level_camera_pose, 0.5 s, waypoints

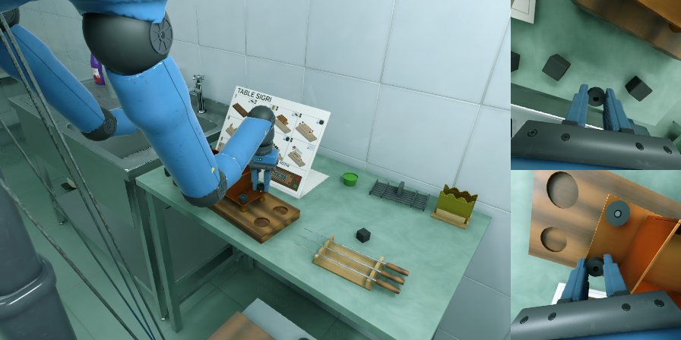R 17 619 941, 0 100 0, -96 0 26, 26. L -293 656 1214, 0 100 1, -52 1 -85, 26. Base. Camera 704, 0 51 86, 100 0 0
R504655485500600500404500526026 L427664554500600501448501415026 B500500500

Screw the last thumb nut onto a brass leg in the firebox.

R504655485501600500403501526015 L447647541500600500505500400015 B501500500
